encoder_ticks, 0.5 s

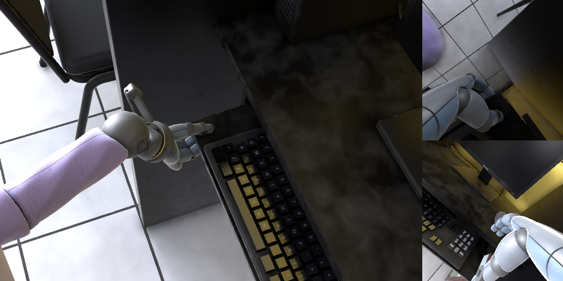R joints 41 8 -51 100 3 -93 52, 508 -32 186, 0 0 -100, 100 0 0, 83, tips 17 -11 104, 26 92 107, 7 92 107. L joints 11 2 24 76 14 -44 157, 511 428 -9, 96 14 -25, 25 4 97, 10, tips 17 -25 105, 26 -51 106, 7 -51 106. Torso joints 330. Camera 300 -84 918, 20 46 -86, 93 -36 3
2514,2138,1465,3189,2083,994,2636,83,17,-11,104,26,92,107,7,92,107,2168,2068,2323,2917,2209,1542,3834,10,17,-25,105,26,-51,106,7,-51,106,330

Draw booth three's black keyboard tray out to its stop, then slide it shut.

2514,2138,1465,3191,2083,992,2636,83,17,-11,104,26,92,107,7,92,107,2350,2093,2320,2679,2156,1603,3838,0,20,-53,94,26,-33,96,7,-41,101,330
